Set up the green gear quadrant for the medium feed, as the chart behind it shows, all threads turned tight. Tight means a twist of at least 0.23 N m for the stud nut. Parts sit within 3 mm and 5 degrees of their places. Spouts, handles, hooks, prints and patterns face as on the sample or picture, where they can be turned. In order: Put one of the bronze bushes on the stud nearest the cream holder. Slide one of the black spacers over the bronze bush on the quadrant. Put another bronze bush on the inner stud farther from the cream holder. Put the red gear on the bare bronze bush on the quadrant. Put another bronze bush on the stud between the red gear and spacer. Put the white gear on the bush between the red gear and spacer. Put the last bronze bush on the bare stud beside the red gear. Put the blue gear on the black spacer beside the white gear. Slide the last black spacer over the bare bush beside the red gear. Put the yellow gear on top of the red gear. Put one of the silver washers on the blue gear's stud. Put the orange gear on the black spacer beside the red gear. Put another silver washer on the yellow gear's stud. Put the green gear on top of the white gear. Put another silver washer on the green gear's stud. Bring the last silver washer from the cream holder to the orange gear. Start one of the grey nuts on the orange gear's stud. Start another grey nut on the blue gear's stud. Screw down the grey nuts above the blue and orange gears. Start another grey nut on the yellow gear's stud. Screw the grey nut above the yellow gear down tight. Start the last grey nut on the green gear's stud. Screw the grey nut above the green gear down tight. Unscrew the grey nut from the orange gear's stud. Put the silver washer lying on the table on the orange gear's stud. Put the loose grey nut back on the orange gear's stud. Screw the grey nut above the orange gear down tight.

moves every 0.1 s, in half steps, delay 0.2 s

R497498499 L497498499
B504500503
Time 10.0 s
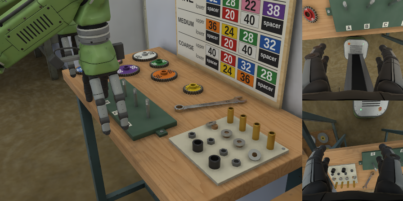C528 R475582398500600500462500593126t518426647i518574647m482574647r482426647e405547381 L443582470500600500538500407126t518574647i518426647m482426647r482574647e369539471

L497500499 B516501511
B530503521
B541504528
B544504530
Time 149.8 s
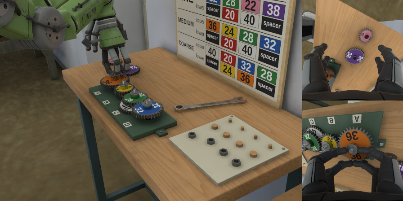C528 R472602488515596475455529584020t518482631i518517630m482507630r482493630e436545432 L457589538500600500563500578117t518566647i518433647m482433647r482567647e397548496

R502482492500498500500t500497499i500504500 L501496497501434502500t500494500i500511500m500512500r500488500
R503462489500494500500t500495500i500506501m500505500r500495500 L500496496501418502500i500511500m500512500r500488500
R516454472503478501500t500492500i500511500m500515500r500485500 L498496497502408499500t500495500i500511500m500512500r500488500
R530458449505458504500t500495500i500511499r500485500 L498496497502404499500t500494500i500511497m500512495r500488496
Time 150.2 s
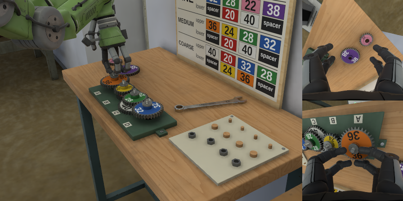C528 R473598487515596475454529584028t518478631i518523631m482511631r482489631e436544431 L458589538500600500525500597094t518557647i518447647m482448647r482553647e397550496

R551470418507434508500t500499500i500505497 L498494497500402500500t500492500i500512492m500512490r500488491
R567482390508414509500i500490494 L500494496500402500500t500491500i500512487m500513485r500487486
R584490368508402509500i500475493m500501500r500499500 L500494493500402500500t500491497i500512486m500511488r500489487
R583502366505396513500i500487497 L502498492500402500500t500491493i500511491m500511493r500490492
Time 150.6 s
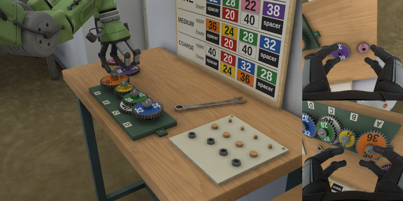C528 R482593474519597487422523558051t518475631i518542632m482525631r482475631e434546415 L457589539500600500458500591070t518548647i518462640m482464638r482537639e398552497

R583504374502394515500i500493500 L502500499500402500500t500491490i500511496m500510498r500490497
R581506379499396514500i500495502 L499500503500402500500t500488487i500510499m500506499r500494499
R578512381496396512500i500495502 L498500504500402500500t500488490i500506499m500505499r500495499
R577522379495396510500i500496501 L497500502500402500500t500490494i500504500m500504500r500495500
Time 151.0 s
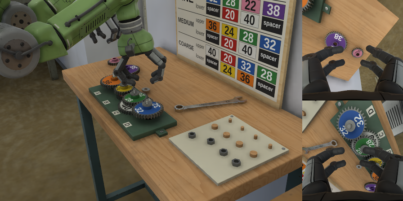C528 R498594448512599502401512491038t518475631i518529630m482525631r482475631e431547401 L458588538500600500409500542044t518536637i518475631m482476631r482525631e399554497

R575528383492400510500i500497500 L497500499500402500500t500493498i500502500m500503500r500496500
R571530390491408508500 L498500497500400500500t500495500
R555530416491430505500 L500502496500402500500t500494500
R536530443495454503500 L499502498502406499500t500496499i500503499m500503499r500497499
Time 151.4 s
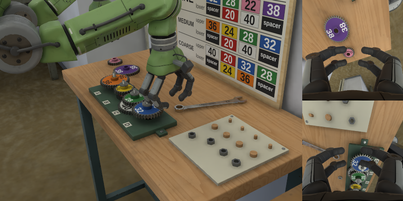C528 R513599424502600503430503429034t518475631i518525631m482525631r482475631e438543400 L458589538500600500404500474030t518525631i518479631m482479631r482521631e399554497

R518530471496476500500 L497502499502418499500t500499500i500501500m500501500r500499500
R505528490497490499500 L496500500499432498500t500500499i500502499m500502499r500498499
R497520499 L496500500499456498500t500499500i500499500m500499500r500501500
R497512499 L497500499500476500500t500499500
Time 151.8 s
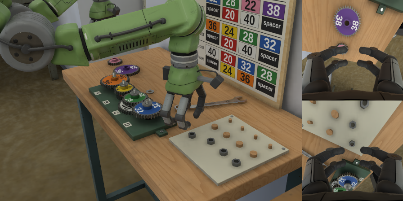C528 R518605416499600501448500415033t518475631i518525631m482525631r482475631e443543399 L458589538500600500434500425025t518522630i518481630m482481630r482519630e398555497

R497506499
L499498498500498500500
hold
hold
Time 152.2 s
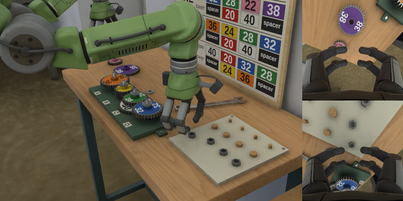C528 R518607417500600500447500415033t518475631i518525631m482525631r482475631e443544399 L458589538500600500443500418025t518521630i518480630m482480630r482520630e398555497

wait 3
R498498501 L497500499
hold
L497498499
hold
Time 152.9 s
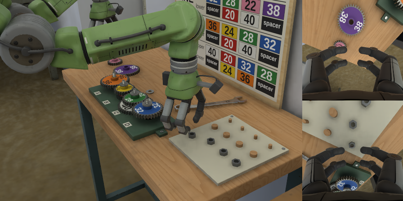C528 R518607417500600500447500415033t518475631i518525631m482525631r482475631e443544399 L458589538500600500443500418025t518521630i518480630m482480630r482520630e398555497

hold
R497506499t500504500i500496500m500496500r500504500
R498512501t500501499i500497499m500497499r500503499
R498520501t500503498i500494498m500494498r500506497
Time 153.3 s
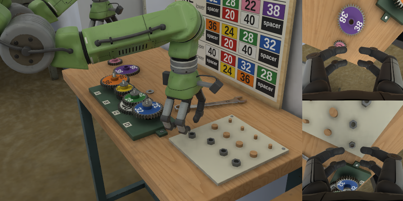C528 R518607417500600500447500415032t518476631i518524631m482524631r482476631e443544399 L457589538500600500443500418025t518521630i518480630m482480630r482520630e398555497

R498524501t500502500i500498500m500498500r500502500
R499524498t500501499i500498499m500497499r500503499
R499520498t500500501i500500501m500500501r500500501
R499514498t501500500i500498500m500498500r500502500
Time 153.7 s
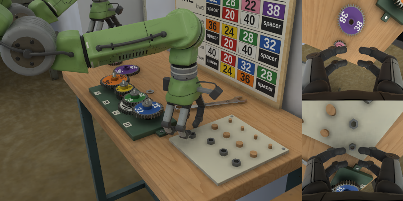C528 R518612417499600500447500415025t518479630i518520630m482520630r482480630e443545399 L457589538500600500443500418025t518521630i518480630m482480630r482520630e398555497

R497510499t500503500i500495499m500495499r500505499
Rt500501500i500501500m500501500r500499500
Ri500502501r500498501
hold
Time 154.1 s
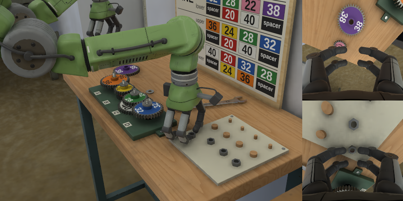C528 R518615417500600500447500415021t518480630i518517629m482517630r482483630e443546399 L457589538500600500443500418025t518521630i518480630m482480630r482520630e398555497

Rt500499501m500502501
Rt500503501i500498501m500498501r500503500
Rt500505501i500495501m500496501r500505500
Rt500505500i500495500m500495500r500505500
Rt500504500i500495500m500495500r500505500
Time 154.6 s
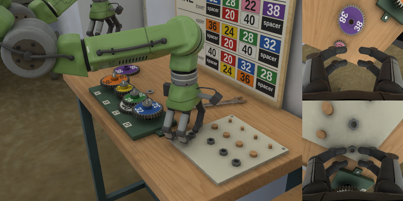C528 R518614417500600500447500415020t518482631i518518631m482519631r482482631e443546399 L457589538500600500443500418025t518521630i518480630m482480630r482520630e398555497

Rt500503500i500495500m500495500r500505500
Rt500498500i500499500m500495500r500505500
Rm500495500r500505500
Rm500495500r500505500
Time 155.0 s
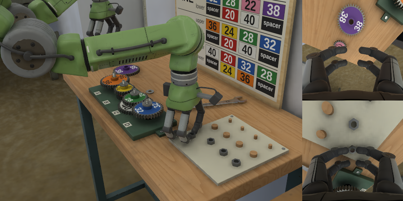C528 R518614417500600500447500415014t518485631i518515631m482513631r482488631e443546399 L457589538500600500443500418025t518521630i518480630m482480630r482520630e398555497

Ri500501500m500495500r500505500
Rm500495500r500505500
Rt500502500i500499500m500499500r500501500
Rt500504499i500495499m500497498r500503498
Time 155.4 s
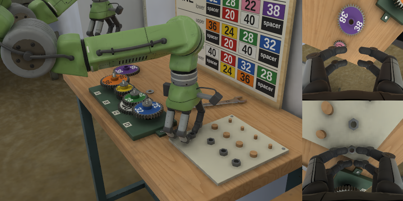C528 R518614417500600500447500415016t518483630i518515631m482507631r482493631e443546399 L457589538500600500443500418025t518521630i518480630m482480630r482520630e398555497

Rt500506498i500493497m500495496r500505496
Rm500495497
Rr500505497
hold
R497494502
R492482507
R479460524
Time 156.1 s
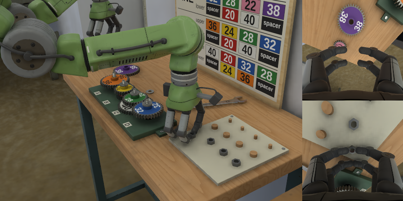C528 R518615417500600500447500415013t518485630i518514630m482506630r482494630e443546399 L457589538500600500443500418025t518521630i518480630m482480630r482520630e398555497

R464438545
R444424573
R426422595
R415442607
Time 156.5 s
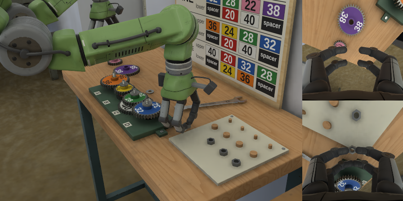C528 R513605424500600500447500415013t518485630i518514630m482506630r482494630e438544400 L458589538500600500443500418025t518521630i518480630m482480630r482520630e398555497

R412464611
R413484612
R414494614
R413500612501500502500
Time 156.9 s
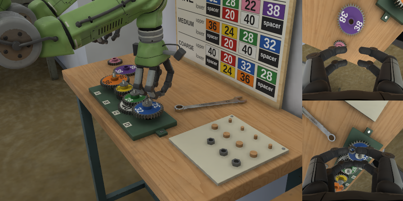C528 R496595446501600500447500415013t518485630i518514630m482506630r482494630e433542402 L457589538500600500443500418025t518521630i518480630m482480630r482520630e398555497

R412502613
R413504612 L497498499
R415504607
R425504594
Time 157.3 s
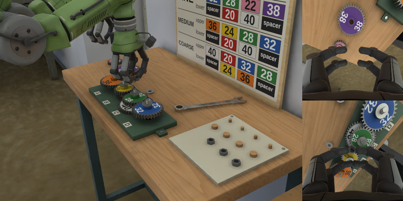C528 R480595469500600499448500415013t518485630i518514630m482506630r482494630e433543410 L458589538500600500443500418025t518521630i518480630m482480630r482520630e398555497

R439504576
R462504549
R479504524
R492504507
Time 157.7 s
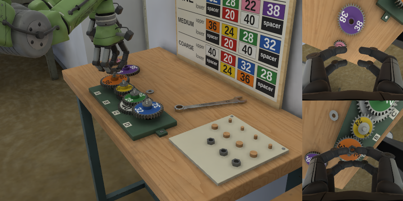C528 R466596487500600499448499415013t518485630i518514630m482506630r482494630e433543418 L457589538500600500443500418025t518521630i518480630m482480630r482520630e398555497

hold
R499500498
R499502498
hold
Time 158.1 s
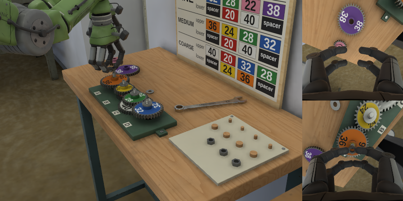C528 R464597489500600500447500415013t518485630i518514630m482506630r482494630e433544419 L457589538500600500443500418025t518521630i518480630m482480630r482520630e398555497

R499502498
hold
hold
hold
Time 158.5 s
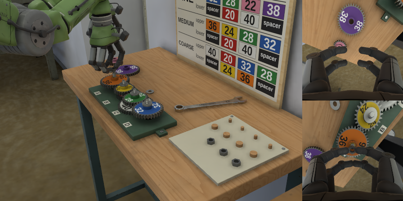C528 R464598489500600500447500415013t518485630i518514630m482506630r482494630e433544419 L457589538500600500443500418025t518521630i518480630m482480630r482520630e398555497

hold
hold
R500498496
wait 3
R501500497
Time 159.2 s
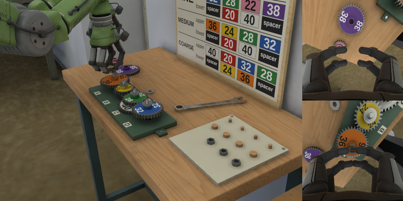C528 R465597489500600500447500415013t518485630i518514630m482506630r482494630e433544419 L457589538500600500443500418025t518521630i518480630m482480630r482520630e398555497

R501502497
R501504497
R499504498
R498506497
R498506497
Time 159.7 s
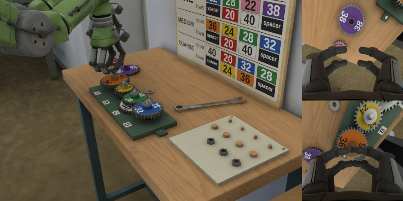C528 R465598489500600500447500415013t518485630i518514630m482506630r482494630e433544419 L457589538500600500443500418025t518521630i518480630m482480630r482520630e398555497

R498508497
R499506498
R499504498500504500500
R502502499500510500500
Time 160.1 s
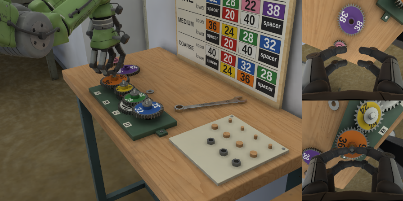C528 R465600489500600500448500415013t518485630i518514630m482506630r482494630e433545418 L457589538500600500443500418025t518521630i518480630m482480630r482520630e398555497

R503500501500528500500
R504500502500548500500
R509500507500582500500
R514500508500610500500
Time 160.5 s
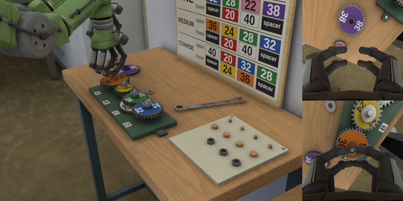C528 R465600489500600500433500426012t518485630i518514630m482506630r482494630e434545419 L457589538500600500443500418025t518521630i518480630m482480630r482520630e398555497

R516498504500624500500
R519498500502622499500
R515498498502598499500
R511498496500570500500
